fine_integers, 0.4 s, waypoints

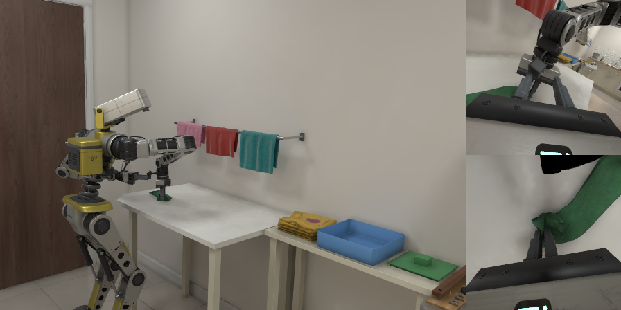R 380 -9 20, 7 6 -100, 76 65 9, 7. L 315 51 134, 61 -79 0, -79 -61 11, 41. Base. Camera -915 -1939 649, 68 72 -16, 73 -68 4
38005,-850,1981,12993,28165,1241,666,31472,5121,13436,16895,-7167,16016,4068,0,0,0

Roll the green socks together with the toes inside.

38090,-728,1800,12989,28178,1222,719,31488,5120,13430,16895,-7166,16015,4068,-20,1,0
